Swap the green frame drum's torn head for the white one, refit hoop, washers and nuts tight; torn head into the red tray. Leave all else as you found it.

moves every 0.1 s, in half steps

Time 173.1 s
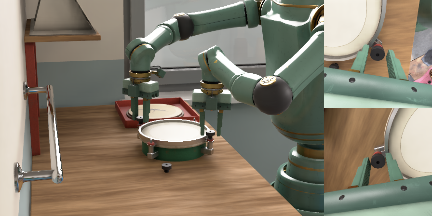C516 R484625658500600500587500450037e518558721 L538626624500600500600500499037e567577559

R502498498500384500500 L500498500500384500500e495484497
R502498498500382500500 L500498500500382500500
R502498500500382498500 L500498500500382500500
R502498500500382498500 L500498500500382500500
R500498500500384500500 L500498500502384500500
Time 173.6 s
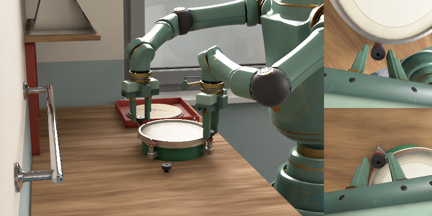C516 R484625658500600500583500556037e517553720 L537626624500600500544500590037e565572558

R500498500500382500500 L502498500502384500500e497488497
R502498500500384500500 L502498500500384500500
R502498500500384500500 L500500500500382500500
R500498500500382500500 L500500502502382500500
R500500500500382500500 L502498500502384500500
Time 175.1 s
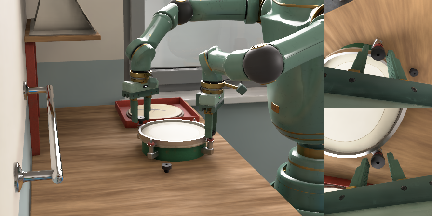C516 R484625658500600500432500427037e516543718 L537626624500600500477500403037e560558557

R502500500500384500500 L500498500502384500500
R502500500500390500500 L502498502502390500500
R500498500500432500500 L502498500502434500500
L502500500500478500500
hold
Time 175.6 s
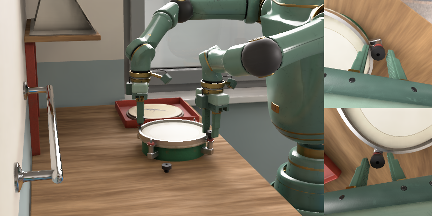C516 R484625657500600500500500400037e516542717 L537626624499600500549500413037e559554557

L500498500500500500500
R502498500500508500485 L500498500500508500485e505508497
R502498500500550500500 L502500500500550500500e505516497
R500500500500594500500 L502500500500594500500
R502500500500614500500 L502500500498614500500
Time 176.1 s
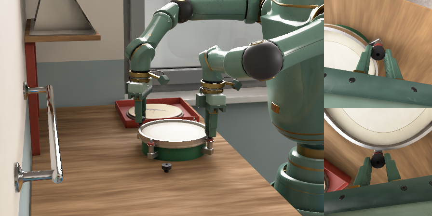C516 R484625658500600500463500407027e516543717 L537626624500600500514500401026e559557557

R502500500500618500500 L500500500498618500500
R502500500500618500492 L500500500498618500494
R502500500500616500500 L500500500498616500500
R502500500500618500500 L500500500498618500500e508522500
R502500498500618502504 L502500500498618502500
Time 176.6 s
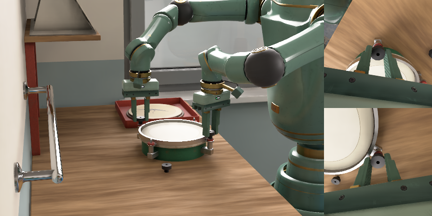C516 R484625658500600500402500481026e516545718 L537626624500600500424500435025e561561557

R502500498500618502500 L502500500498618502500
R502500500500616502500 L500500500498618502500
R502500500500616502500 L500500500498618502500
R502500500500618502500 L500500500498616502500
R500500500500618500500 L500500500498616502500e506522501
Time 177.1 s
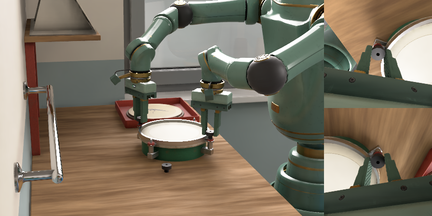C516 R484625658500600500440500580027e517547719 L537626624500600500409500541025e562565557

R500500500500616500500 L500500500498616502500
R500500500500616500500 L500500500500618502500
R500500500500618500500 L502500500500618502500
R502500500500618502500e501522504 L502500500498616502500
R502500500500618502500 L502500500498616502500
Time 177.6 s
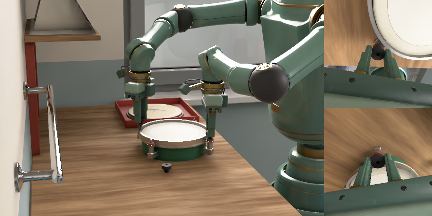C516 R484625658500600500556500583027e517552720 L537626624500600500508500600025e564570557

R502500500500616500500 L502500500498618500500e509524504
R500500500500616500500 L502500500498618500500
R500500500500616500500 L502500500498616500500
R500500500500618502500 L502500500498616502500
R502500500500618502500 L502500500498618502500
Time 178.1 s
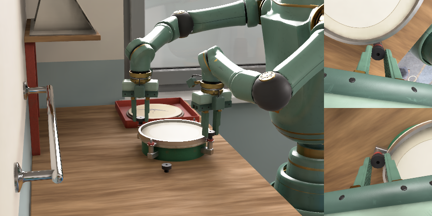C516 R484625658500600500599500485027e517556721 L537626624500600500593500536025e566576558

R502500500500608502500 L500500500498608502500
R502500500500566502500 L500500500498566500500
R500500500500524500500 L500500500500524500500
hold
hold
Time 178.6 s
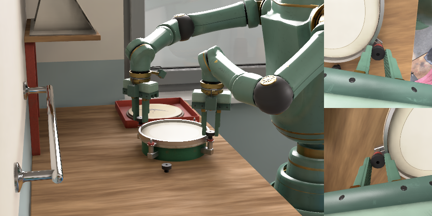C516 R484625658500600500578500438027e518559721 L537626624500600500599500485025e567578559

R502500500500450500510 L502500500500450500512e498498500
R502500500500400500500 L502500500500400500500
R500500500500382500500 L500500500500384500500
R500498500500384500500 L500498500502384500500
R502498500500384500500 L502498500502384500500
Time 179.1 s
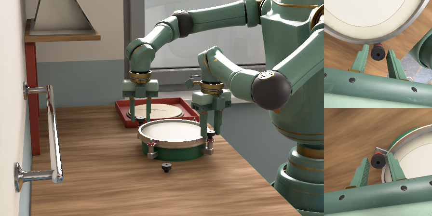C516 R484625658500600500599500514037e517555721 L537626624500600500579500561037e565574558

R502498500500382498500 L502498500500382500500e494486499
R500498500500382498500 L500498500500382500500
R500498500500384500500 L500498502502384500500
R500498500500384500500 L502500500502384500500
R502498500500382500500 L502498500500382500500
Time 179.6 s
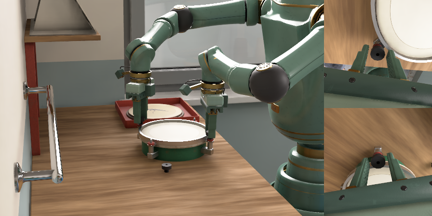C516 R484625658500600500530500595037e517551720 L537626624500600500479500598037e564569557

R500498500500382500500 L500498500500382500500
R500498502500384500500 L500500500502384500500e496488499
R502498500500384500500 L500500500502384500500
R502498500500382500500 L502500500502382500500
R500500500500384498500 L502498500502384500500
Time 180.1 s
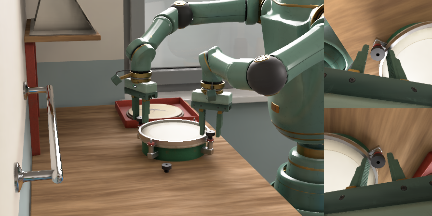C516 R484625658500600500435500576037e516547719 L537626624499600500406499534037e562565557

R500500500500384498500 L502498500500384498500
R500498500500384500500 L500498500500384498500
R502498500500382500500 L500498502502384500500e496490501
R502498500500382500500 L502498500502382500500
R500498498500384500500 L502500500502382500500
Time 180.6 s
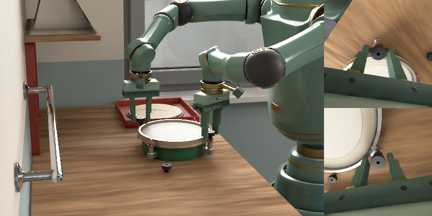C516 R484625658500600500407500463037e516545718 L537626624500600500437500423037e560560557

R500498500500384498500 L500498500502384500500
R500498500500382498500 L502498500502384500500
R502498500500382500500 L502498500502382498500
R502500500500392500500 L502500500502392498500
R500500502500432500500 L500500500500432500500
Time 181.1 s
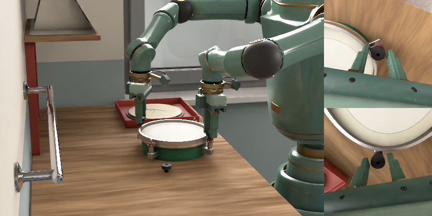C516 R484625658500600500490500401037e516543717 L537626624500600500540500408037e559555557

hold
R502498500 L502498500
L502498500500500500500
hold
hold
R500498500500550500485 L500500500500550500485e505516497
